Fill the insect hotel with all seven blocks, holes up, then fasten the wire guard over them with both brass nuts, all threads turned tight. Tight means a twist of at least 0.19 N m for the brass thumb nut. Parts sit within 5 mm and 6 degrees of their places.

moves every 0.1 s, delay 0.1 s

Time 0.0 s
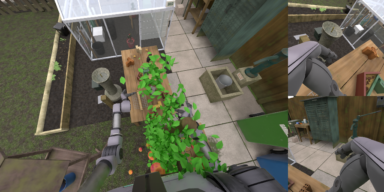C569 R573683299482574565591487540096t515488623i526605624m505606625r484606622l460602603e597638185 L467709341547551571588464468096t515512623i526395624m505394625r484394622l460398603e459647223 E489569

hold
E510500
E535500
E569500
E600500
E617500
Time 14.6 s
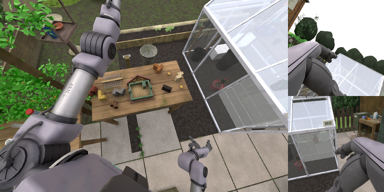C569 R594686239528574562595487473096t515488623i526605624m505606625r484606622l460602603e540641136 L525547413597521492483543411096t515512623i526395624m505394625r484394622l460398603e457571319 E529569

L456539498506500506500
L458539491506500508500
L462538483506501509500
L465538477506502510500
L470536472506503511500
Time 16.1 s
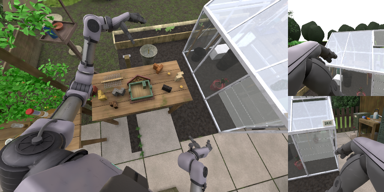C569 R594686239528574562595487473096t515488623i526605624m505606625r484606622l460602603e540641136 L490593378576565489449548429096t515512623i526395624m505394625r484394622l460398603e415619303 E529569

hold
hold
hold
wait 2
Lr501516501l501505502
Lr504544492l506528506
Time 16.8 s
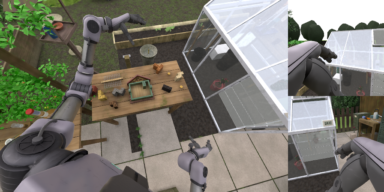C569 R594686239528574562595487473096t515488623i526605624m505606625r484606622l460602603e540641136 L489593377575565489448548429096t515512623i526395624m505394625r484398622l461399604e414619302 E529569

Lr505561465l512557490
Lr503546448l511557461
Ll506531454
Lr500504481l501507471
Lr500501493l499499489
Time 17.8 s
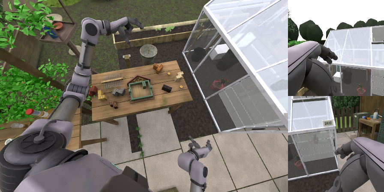C569 R594686239528574562595487473096t515488623i526605624m505606625r484606622l460602603e540641136 L483600375571569490444547432088t515505624i525402626m505402625r489460566l473463559e406620299 E529569

L467539488504503507500t500489500i499510500m500511500
L466539488504504507500t500489500i499510500m500511500
L466539488504504508500t500490500i499510500m500511500
L466538488504504508500t500489500i499510500m500511500
L467538487504504508500t500496500i500500499m500501500
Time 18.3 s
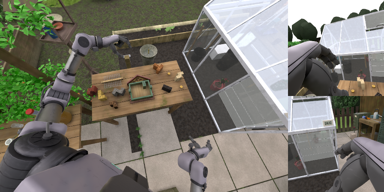C569 R594686239527574562595487473096t515488623i526605624m505606625r484606622l460602603e540641136 L467619369562578491435544438058t515490624i524417626m505417625r489460566l473463559e388616290 E529569

L466540488504504508500t501484498i500506499m500507498r500500498l500500498
L466540488504504508500t499500500i500503500m500502500r500500499l500499500
L465540488504504508500t499499500i500504500m500503500r500500501l500500501
L466538487503504508500m500500501r500500501l500500501
L466539487503505509500
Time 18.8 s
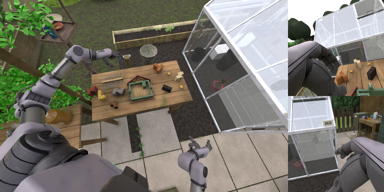C569 R594686239527574562595487473096t515488623i526605624m505606625r484606622l460602603e540641136 L447643362548587493424538447045t515483624i523423625m505423625r489460566l473462560e371605280 E529569

L467539488503505509500
L466540488503505509500
L466540488503504508500
L465540488503504508500
L466539487503505509500
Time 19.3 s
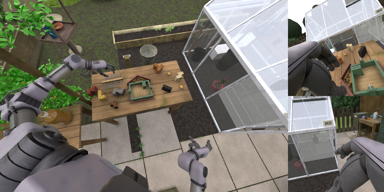C569 R594686239528574562595487473096t515488623i526605624m505606625r484606622l460602603e540641136 L428664355534594496415529456044t515483624i523423625m505423625r489460566l473462559e366602276 E529569

L467538487503505509500
L466540487502505509500
L466541488502505508500
L467540488502505508500
L467539487502505509500
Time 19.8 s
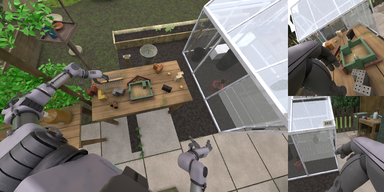C569 R594686239528574562595487473096t515488623i526605624m505606625r484606622l460602603e540641136 L410685349519598497408517465044t515483624i523423625m505423625r489460566l473462559e367608272 E529569

L467539488502505509500
L466540488502505509500
L468540488502504509500
L470539489501504508500
L476535492501503506500
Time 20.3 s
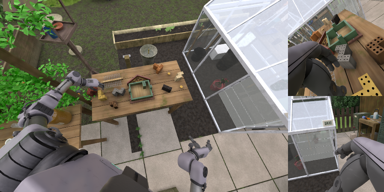C569 R594686239528574562595487473096t515488623i526605624m505606625r484606622l460602603e540641136 L392706342504600500404504473044t515483624i523423625m505423625r489460566l473462559e374619270 E529569

L484530494501502505500
L491519497
L497507499500501502500
hold
hold
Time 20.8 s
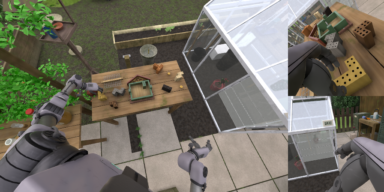C569 R594686239528574562595487473096t515488623i526605624m505606625r484606622l460602603e540641136 L387715341500600500403500476044t515483624i523423625m505423625r489460566l473462559e379623272 E529569

L500506500
L501512499
L501516499500499499500
L500515499
L500514500
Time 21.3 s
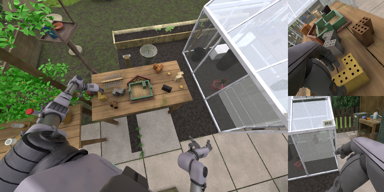C569 R594686239528574562595487473096t515488623i526605624m505606625r484606622l460602603e540641136 L387720340500600500403501475044t515483624i523423625m505423625r489460566l473462559e383626274 E529569

L500511500
L501506500
hold
hold
Lt500499500i500501500m500502500
Lt500495500i500504500m500505500
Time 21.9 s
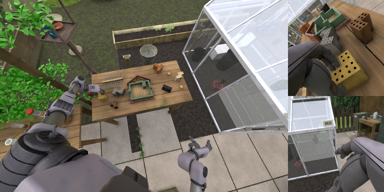C569 R594686239528574562595487473096t515488623i526605624m505606625r484606622l460602603e540641136 L388724340500600500403501475044t515483624i523423625m505423625r489460566l473462559e388627278 E529569

Lm500505500
Li500504500m500505500
Lt500497500i500504500m500505500
Lt500497500i500504500m500505500
Lt500496500i500504500m500505500
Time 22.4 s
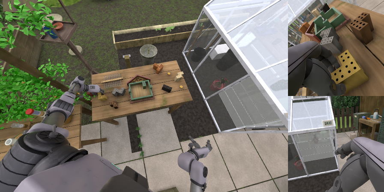C569 R594686239528574562595487473096t515488623i526605624m505606625r484606622l460602603e540641136 L388724340500600500403500475033t515478624i523429625m505430625r489460566l473462559e388627278 E529569

Lt500501500i500504500m500505500
Li500504500m500500499
Li500504500m500499499
Li500504500
Lt501493499i500502499m500504499
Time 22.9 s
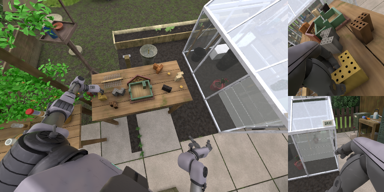C569 R594686239528574562595487473096t515488623i526605624m505606625r484606622l460602603e540641136 L388724340500600500403500475030t515479624i522434625m505433625r489460566l473462559e388627278 E529569

Lt502481496i500506498m500509498r500500497l500500498
Lt503472492i499511497m500513496
L500499500t503472491i499513496m500513495r500500497l500500497
L500492500t502472491i499514496m500514495r500500497
L499484500r500500497l500500498
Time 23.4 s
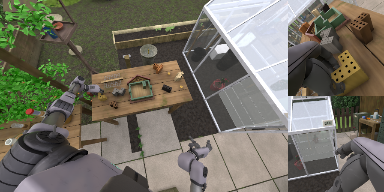C569 R594686239528574562595487473096t515488623i526605624m505606625r484606622l460602603e540641136 L388723340500600500403500475025t515475624i522435625m505435625r489460563l473462557e386627277 E529569

L498471501r500500497l500500498
L499461501m500514494r500499497l500500498
L500453500
L500452499r500499497l500499498
L500457500
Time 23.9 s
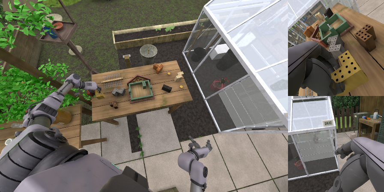C569 R594686239527574562595487473096t515488623i526605624m505606625r484606622l460602603e540641136 L387705340500600501403500475025t514475624i522435625m505435625r488459558l473462554e368612269 E529569

L501466500
L501480500r500499499l500499498
hold
hold
hold
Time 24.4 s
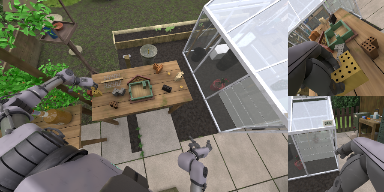C569 R594686239528574562595487473096t515488623i526605624m505606625r484606622l460602603e540641136 L387693340500600500403500475025t514475624i522435625m505435625r488458556l472461551e362600270 E529569

B500500499
B502497489
B506491472
B510485456
B511482448
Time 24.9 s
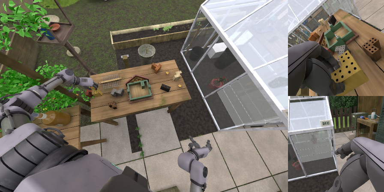C569 R597682238529574561595487471096t515488623i526605624m505606625r484606622l460602603e541637135 L393689344500600500403500478025t514475624i522435625m505435625r488458556l472461551e370597277 E529569

B510483453
B507488466
B503495485
hold
hold
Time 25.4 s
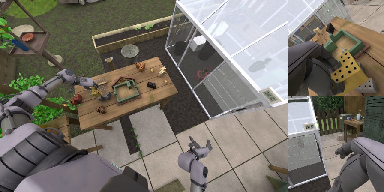C569 R596683238528574562595487473096t515488623i526605624m505606625r484606622l460602603e542639135 L389691340500600500403500475025t514475624i522435625m505435625r488458556l472461551e364598270 E529569

Lt504472491r500499500l500499500
hold
hold
hold
E510500
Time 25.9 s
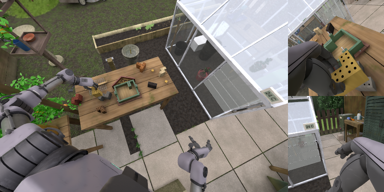C569 R595683239528574562595487473096t515488623i526605624m505606625r484606622l460602603e542639136 L389691340500600500403500475025t515475624i522435625m505435625r488457556l472460551e364598270 E529569

E535500
E569500
E600500
E620500
E622500
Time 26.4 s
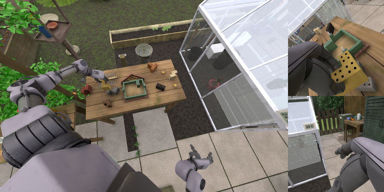C569 R595682219538574556589487457096t515488623i526605624m505606625r484606622l460602603e525637127 L409689354500600500400500492025t515475624i522435625m505435625r488457556l472460551e372596289 E545569

E607500
E575500
hold
hold
hold
